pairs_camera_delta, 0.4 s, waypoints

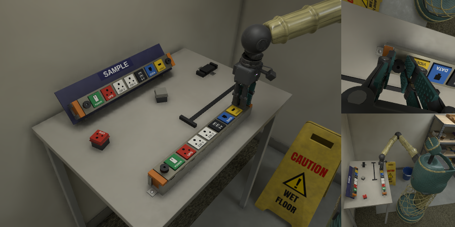R 250 -47 980, -2 76 64, -68 46 -57, 22. Base. Camera 1523, 2 -76 -65

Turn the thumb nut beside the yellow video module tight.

position x=-1 y=-2 z=-1 rotation rx=-0.9 ry=+36.7 rz=+30.7 grip=-5 | base forward=+0 left=+0 turn_left=+0.0
